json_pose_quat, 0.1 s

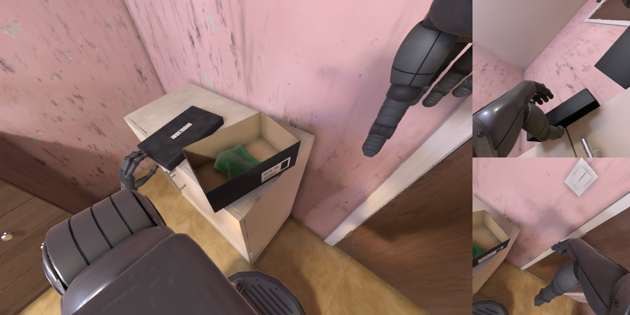R 364 52 344, 0 0 -100, 100 0 0, 96, tips 15 -12 123, 21 106 124, 4 106 125, -13 107 122, -28 104 102. L 164 613 19, 99 12 9, 9 1 -100, 64, tips 15 -7 124, 21 -86 125, 4 -86 125, -12 -87 121, -28 -89 109. Camera 129 59 483, 42 50 -76, 68 -72 -11
{"right": {"position": [0.364, 0.052, 0.344], "rotation": [0.000, 0.707, 0.707, 0.000], "gripper": 0.096, "thumb": [0.015, -0.012, 0.123], "index": [0.021, 0.106, 0.124], "middle": [0.004, 0.106, 0.125], "ring": [-0.013, 0.107, 0.122], "little": [-0.028, 0.104, 0.102]}, "left": {"position": [0.164, 0.613, 0.019], "rotation": [0.552, -0.506, 0.447, -0.489], "gripper": 0.064, "thumb": [0.015, -0.007, 0.124], "index": [0.021, -0.086, 0.125], "middle": [0.004, -0.086, 0.125], "ring": [-0.012, -0.087, 0.121], "little": [-0.028, -0.089, 0.109]}}

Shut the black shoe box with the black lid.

{"right": {"position": [0.365, 0.052, 0.343], "rotation": [0.000, 0.707, 0.708, 0.000]}, "left": {"position": [0.183, 0.615, 0.018], "gripper": 0.062, "thumb": [0.015, -0.008, 0.124], "ring": [-0.012, -0.086, 0.121], "little": [-0.028, -0.088, 0.109]}}
